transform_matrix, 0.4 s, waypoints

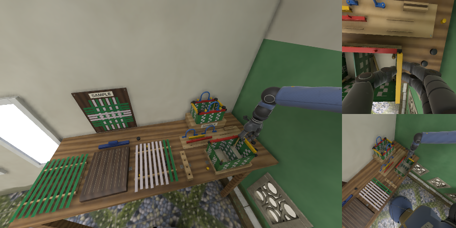R 665 -513 162, 2 -5 -100, 23 -97 5, 7, tips 0 -15 176, 15 14 178, -15 15 178. Base. Camera 141 -6 822, 76 3 -65, 4 -100 -1
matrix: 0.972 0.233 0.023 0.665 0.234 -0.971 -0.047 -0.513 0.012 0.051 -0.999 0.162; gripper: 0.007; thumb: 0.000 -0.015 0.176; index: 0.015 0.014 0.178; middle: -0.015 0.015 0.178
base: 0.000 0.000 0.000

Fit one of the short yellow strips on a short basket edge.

matrix: 0.972 0.233 0.021 0.665 0.234 -0.971 -0.048 -0.513 0.009 0.052 -0.999 0.157; gripper: 0.000; thumb: 0.000 0.002 0.168; index: 0.015 0.000 0.172; middle: -0.015 0.000 0.172
